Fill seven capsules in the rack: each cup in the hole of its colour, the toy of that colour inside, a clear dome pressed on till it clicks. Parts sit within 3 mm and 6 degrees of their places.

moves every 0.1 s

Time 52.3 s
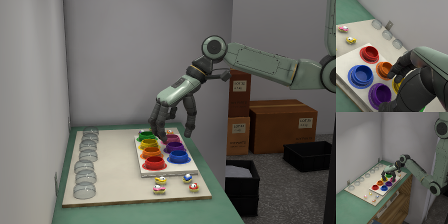C516 R506600536499600500407499463056t519519649i531593650m508594650r487548580e616556536

hold
hold
Rt500499500i500502500m500499499
Rt500492501i498510501m499487494
Rt500481501i494520501m498469476
Rt500474499i493522500m499463455
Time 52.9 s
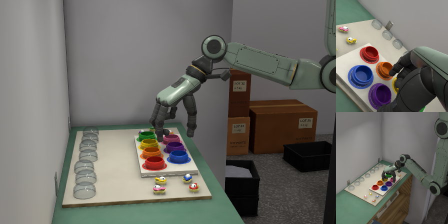C516 R506600536500600500407500463065t519505650i527609652m506570634r487548580e616556536

Rt500477497i493521497m501475450
Ri494512497m501490467
Rm501499487
Rm500499496
hold
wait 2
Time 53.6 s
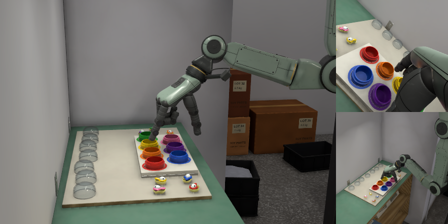C516 R506600536500600500407500463082t519487647i519625648m508552590r487548580e616556536

hold
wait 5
R499500491500501500500t500508502i500498501
R497500482500502500500t500511502i500495502
R497501478500504500500t500513501i500492501
R497501476500505500500t500512500i500490501
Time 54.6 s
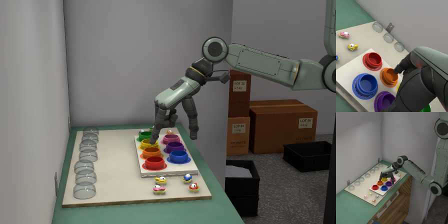C516 R505600530500600500406500466068t519498649i519618650m508552590r487548580e617556537

R497501476500507500500t500510500i500491500
R496501476500508500500t500510500
R496501476500508501500t500510500i500495499
R496501476500508501500t500511500i500493500
R497501476499507500500t500510500i500491500
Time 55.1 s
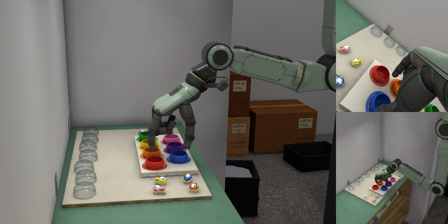C516 R503601516500600501402500481046t519514649i520606650m508552590r487548580e616556538

R497500476499507500500t500510500i500490500
R496501476500508500500t500508500i500490500
R496501476500508500500t500508500i500490500
R496501476499508500500t500502500i500490500
R497501476500508500500t500502500i500494500
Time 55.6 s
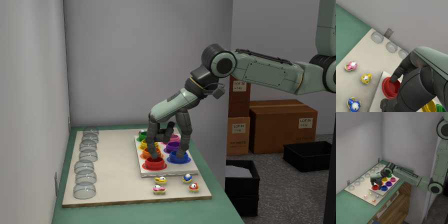C516 R501601501500600500400500498025t519526649i520589650m508552590r487548580e611556538

R497501476500508500500t500502500i500494500
R496500476500507500500t501505499i501493499m500500499r500500499
R496501476500507500500t501500500i500497500m500501500r500501500
R497501476499508500500t500499500
R497501476499507500500t499499500i499501500r500500501
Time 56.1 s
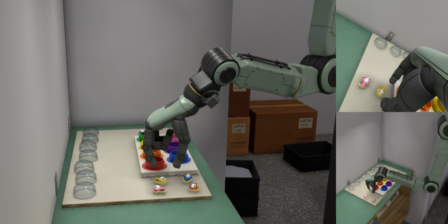C516 R499602488500600500401500513022t520528649i520585650m508553590r487549580e604556534

R496501476500506500500
R496500477500504500500
R497500480500502500500
R499501489
hold
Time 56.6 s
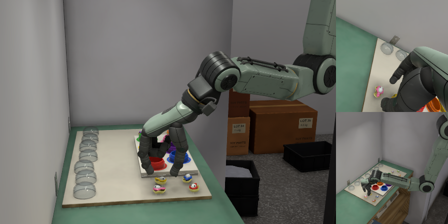C516 R498602478500600501402500518021t519528648i520585650m508553590r487548580e597555528

hold
hold
hold
R497510496500498500500
R495520492500496500500
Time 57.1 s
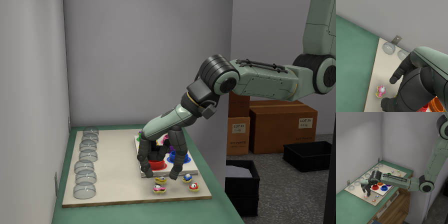C516 R497605477500600501401500516021t519528648i520585650m508553590r487548580e597555528

R496522494
R498518498499499500500
R500510500
hold
hold
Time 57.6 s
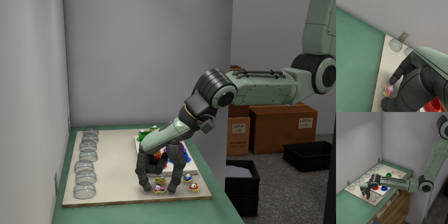C516 R497612476500600500401500514021t519528648i520585650m508553590r487548580e597555527

hold
Rt500501500i500498500
R500500499t500504500i500495500
hold
Rt500504500i500494500
Rt501503500i501494500
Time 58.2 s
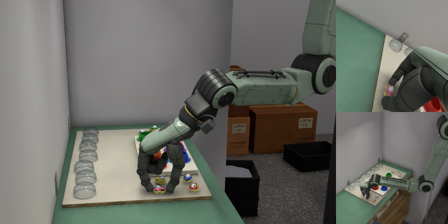C516 R497612476500600500401500514015t519532648i520580650m508553590r487548580e597555527

Rt500503500i501494500
Rt500501500i500497499m500500499r500500499
Ri500498499m500500497r500500497
hold
Rt500502499m500499497r500500497
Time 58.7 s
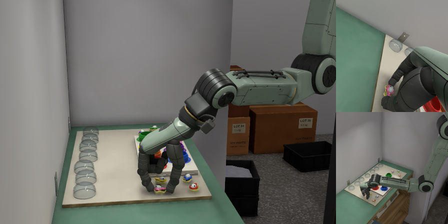C516 R497611476500600500401500514014t519532649i521578650m508553587r487548577e597555527

hold
hold
R500498500
R500490502
R500482505
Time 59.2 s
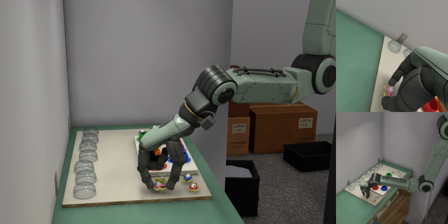C516 R496608477500600500401500514014t519532648i521578650m508552586r487548576e597555527

R501478515500502500500
R503479525500504500500
R504485536500506500500
R504491545501508500500
R505496550501509499500
